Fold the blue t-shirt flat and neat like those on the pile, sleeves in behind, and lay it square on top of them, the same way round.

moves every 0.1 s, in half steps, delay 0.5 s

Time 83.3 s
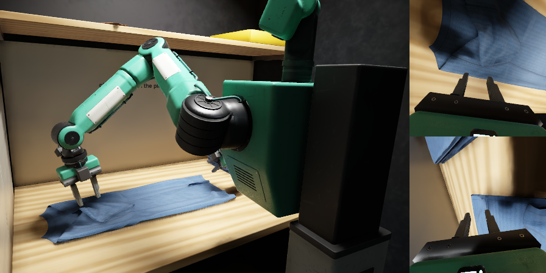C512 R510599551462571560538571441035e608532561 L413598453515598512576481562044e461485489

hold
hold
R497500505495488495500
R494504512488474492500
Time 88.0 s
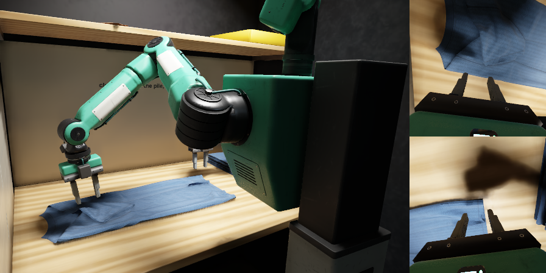C512 R497607572500600500584500554047e582517557 L412597453512599508578486561047e463483491

Re488490494 Le484492503
Re488490494 Le486494503
R502498498e488492494 Le488496503
Re491494496 Le490496502
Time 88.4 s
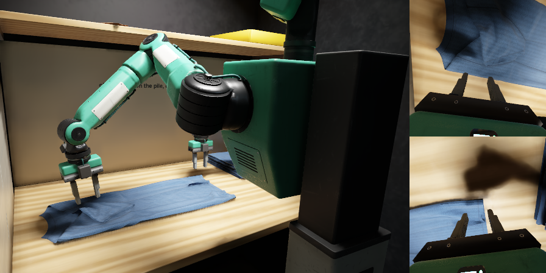C512 R497607572500600500584500554047e581514556 L412597453511599508578486561047e459481492

R503496497e491496496 L500496500e494496501
Re493498497 L502496500e497498503
R502496500
hold
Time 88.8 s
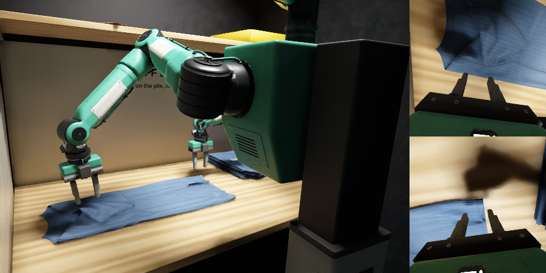C512 R497607572500600500584500554047e579510556 L412597452511599508578486561047e455478492

hold
hold
hold
R502496498 B500499500
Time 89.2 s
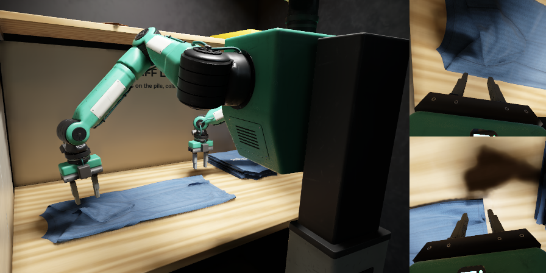C512 R497607572500600500584500554047e578509555 L412597453511599508578486561047e454477492

R497498495 B500497500
R494498493 B501495500
R492498492 B501494500
R488498490 B501492500
R485498487 B501490500
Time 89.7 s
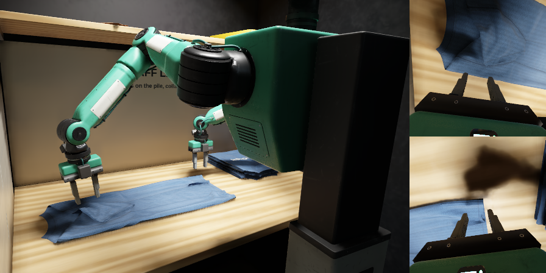C512 R497607572500600500584500554047e578509555 L412597453511599508578486561047e454477492

R482496485 B501488500
R482496485 B501487500
R480498482 B502485500
R478498482 B502484500
